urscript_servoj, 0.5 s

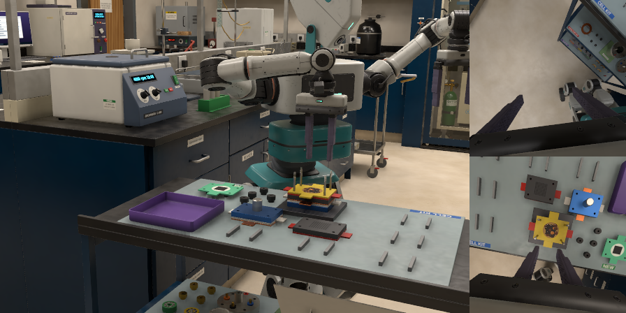R joints 110 46 -94 99 -75 98 100, 459 -222 155, 1 0 -100, -72 -69 -1, 45. L joints -1 124 25 110 130 -96 30, 336 355 256, 0 0 -100, 0 -100 0, 128. Torso joints 263. Base. Camera 1742 -1033 521, -89 39 -24, 40 92 1
servoj([1.9201, 0.8008, -1.6369, 1.7283, -1.3086, 1.7088, 1.7406]) # right
rq_move(165) # right
servoj([-0.0236, 2.1689, 0.4300, 1.9207, 2.2703, -1.6816, 0.5316]) # left
rq_move(0) # left
set_torso([0.263])
set_base([0.000, 0.000, 0.0000])

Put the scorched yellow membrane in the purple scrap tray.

servoj([1.9051, 0.8055, -1.6448, 1.7473, -1.3129, 1.6906, 1.8044]) # right
servoj([-0.0224, 2.1692, 0.4302, 1.9214, 2.2701, -1.6816, 0.5322]) # left
set_base([0.000, 0.000, -0.0002])
